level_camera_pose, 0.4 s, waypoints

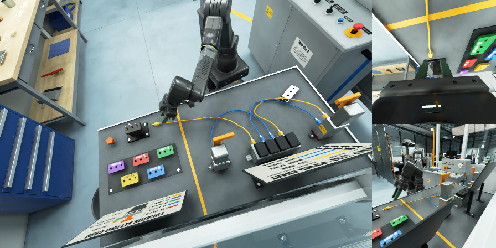R -232 708 403, -54 84 -8, 15 0 -99, 31. Base. Camera 789, -15 88 45, 99 17 0
R442677351446584492515500401031 B500500500

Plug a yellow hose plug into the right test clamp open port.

R433682352446584494510500401031
